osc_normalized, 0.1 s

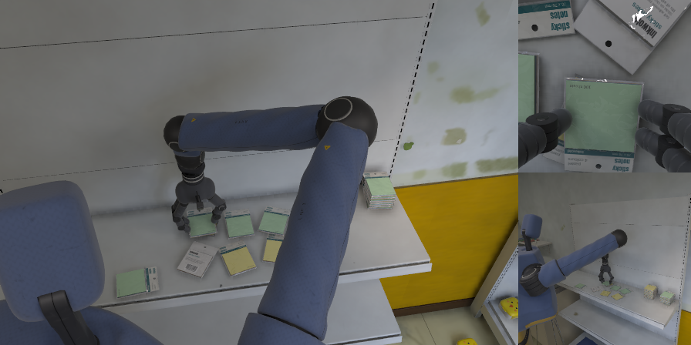R 664 164 38, 1 -1 -100, -55 83 -1, 63, tips 0 -44 176, 15 42 178, -15 42 178. Base. Camera -138 -337 1082, 69 27 -67, 35 -94 -1

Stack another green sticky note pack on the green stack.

[0.000, 0.000, 0.000, 0.000, 0.000, 0.000, 0.44, 0.000, 0.016, 0.000, 0.000, 0.025, 0.000, 0.000, 0.025, 0.000, 0.000, 0.000, 0.000]
